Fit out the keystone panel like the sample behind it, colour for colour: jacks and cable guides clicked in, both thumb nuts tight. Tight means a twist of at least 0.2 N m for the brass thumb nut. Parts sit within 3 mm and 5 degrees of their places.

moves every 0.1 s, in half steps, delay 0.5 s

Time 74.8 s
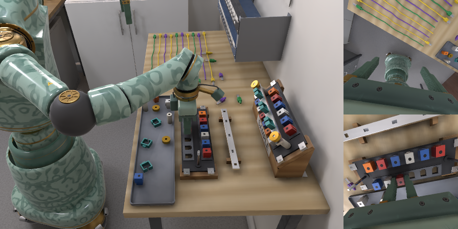C542 R510646396501600501499501400022e451589353 L459601500499600500526500403110e421546561

R459472451
R437490423500502502505
R424500407
R416502402
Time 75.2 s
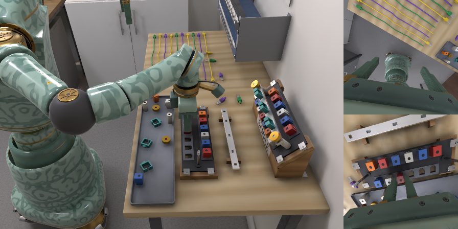C542 R510642396501600501499501400022e451588353 L459601500499600500526500403110e421546561

R416508402500502502500
R418514404
R427518413
R442518430e425500478
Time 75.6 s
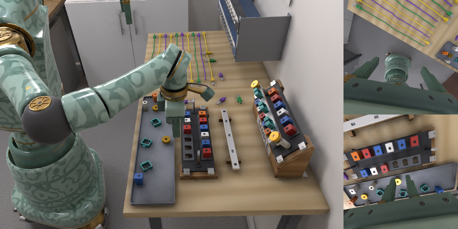C542 R500637384501600500498500400027e442586345 L459601500499600500526500403110e421546561

R466514460
R486508486500502500500
hold
hold
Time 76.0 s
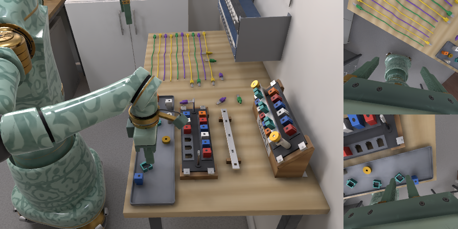C542 R483640363501600500497500400027e420584333 L459601500499600500526500403110e420546561

R500498500
hold
R500500500
R498504500500500502500
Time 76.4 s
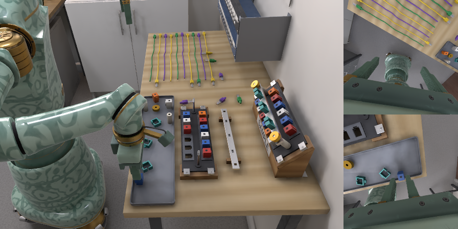C542 R477642356501600500496500400027e409584330 L459601500499600500526500403110e421546561

R498510498
R500520498500502502500
R500526500
R498524502500500500500
R498516500
hold
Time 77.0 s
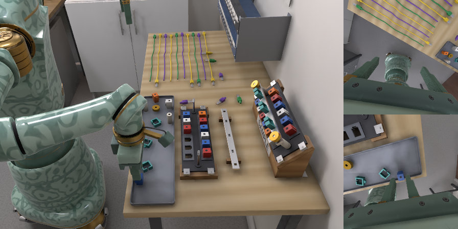C542 R477643356500600500496500400027e409584330 L459601500499600500526500403110e421546561

R500500500
hold
R498498500500500500474
hold
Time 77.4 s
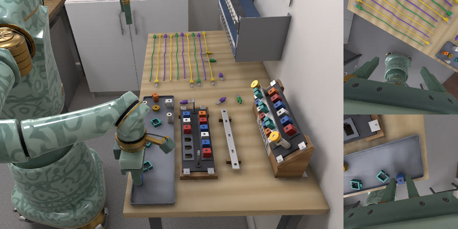C542 R477648355499600500496500400027e410584331 L459601500499600500526500403110e421546561

hold
R500500500
hold
hold
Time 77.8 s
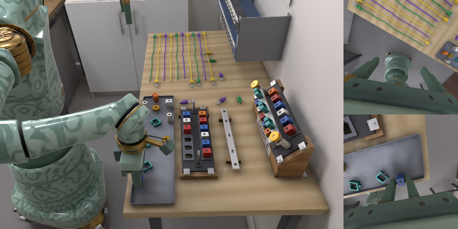C542 R477649355499600500496500400022e410584331 L459601500499600500526500403110e421546561

R500486502
R502470502500506500500
R510454512500530500500
R521450522500556500500
R530466531498582500500
R537486536498600500500
R538498540498608500500
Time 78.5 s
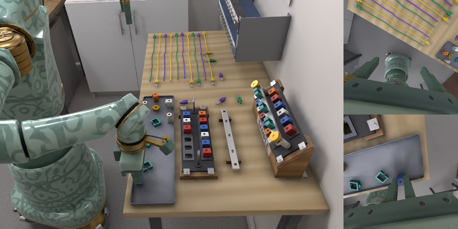C542 R477648355499600500496500400017e410584331 L459601500499600500526500403110e421546561

R540500541500608500500
R540500539500608498500
R538500538498610498500
R538498540498610500500e549500522
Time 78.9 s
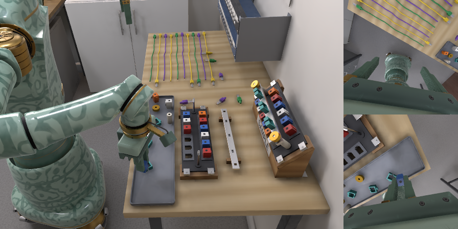C542 R481639359499600500458500409017e414584332 L459601500499600500526500403110e421546561

R538498542500610500500e551496526
R540498541498610498500e545496525
R538500538498610498500e544498527
R538498538500608498500e544496529
